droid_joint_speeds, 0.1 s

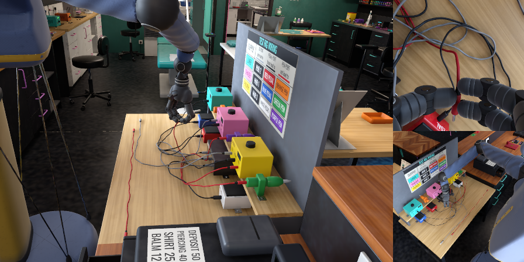R joints 80 44 -106 105 -67 -11 26, 687 -227 931, 0 6 -100, -55 83 5, 0, tips 0 -14 159, 15 8 161, -15 9 161. Torso joints 921. Base. Camera 304 -1469 1501, 32 85 -43, 94 -33 5

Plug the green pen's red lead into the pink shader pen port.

[0.03, 0.21, 0.09, 0.04, -0.03, 0.10, 0.50, 1.00, 0.000, 0.000, 0.000, 0.000, 0.000, 0.000, 0.000, 0.000, 0.000, 0.000, 0.000, 0.000, 0.00]
